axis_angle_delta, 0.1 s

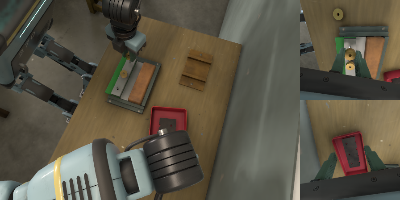R 622 -252 159, 0 0 -100, -97 -24 0, 63. L 406 48 79, -1 -1 -100, 97 -25 0, 22. Base. Camera 597 -279 663, -12 32 -94, 94 33 0

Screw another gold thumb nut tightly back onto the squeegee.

right position: 0.0 0.0 0.0
left position: 0.0 0.0 -1.2; rotation: -0.77 -0.41 -0.49 0.1; gripper: 0.0
base: 0.0 0.0 0.0
